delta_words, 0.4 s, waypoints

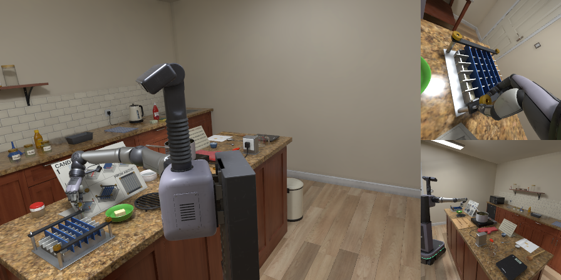R -614 543 1136, -1 100 0, -7 0 -100, 10, tips 13 22 104, 13 52 105, 5 38 53, -8 36 47. Base. Camera 657, -2 26 97, 100 8 0

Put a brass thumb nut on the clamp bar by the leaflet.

R down 4 away 3 cw 1 close 10t501514496i502487496m500500500r500500500 B500500500
